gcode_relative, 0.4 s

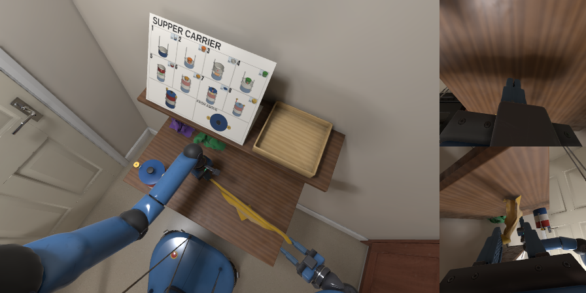R 400 -307 138, 28 83 -48, -94 33 3, 40. L 511 112 57, -5 -26 -96, 97 -25 2, 2. Base. Camera 293 -51 1037, 36 17 -92, 47 -88 2

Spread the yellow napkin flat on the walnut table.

T1 G91 G1 X-0.9 Y-4.1 Z1.0 A0.0 B0.0 C0.0 S40.4
T2 G91 G1 X0.0 Y0.0 Z0.0 A0.0 B0.0 C0.0 S0.0
